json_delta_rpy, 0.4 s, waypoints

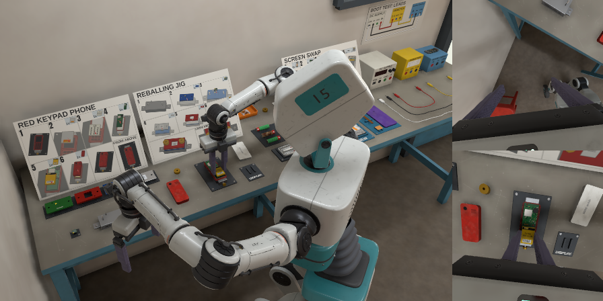R 455 -97 51, 0 0 -100, -57 -82 0, 33. L 425 412 173, 0 0 -100, 0 -100 0, 128. Base. Camera -124 954 1166, 35 -68 -65, -88 -47 1

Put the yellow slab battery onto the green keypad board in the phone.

{"right": {"position": {"x": 1.7, "y": 1.0, "z": -6.0}, "rotation": {"roll": -0.4, "pitch": 1.9, "yaw": 0.0}, "grip": 0.23}, "left": {"position": {"x": 0.1, "y": 0.0, "z": 0.0}}, "base": {"forward": -0.1, "left": 0.0, "turn_left": 0.0}}
